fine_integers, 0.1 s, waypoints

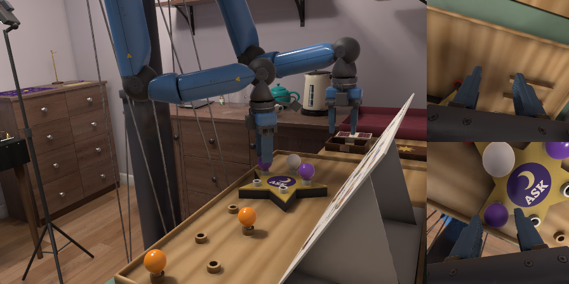R 370 -44 95, 0 0 -100, 69 -72 0, 49. L 516 166 128, 0 -1 -100, 99 15 0, 48. Base. Camera 821 -860 417, -58 76 -29, 81 59 -7
37007,-4387,9472,-29104,-11727,-40,4888,51603,16551,12843,20513,23783,-99,4795,0,0,0

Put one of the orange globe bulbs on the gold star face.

39150,-9014,11472,-26014,-17530,-44,5588,51613,16492,12928,20513,23783,-96,4795,-27,35,-2
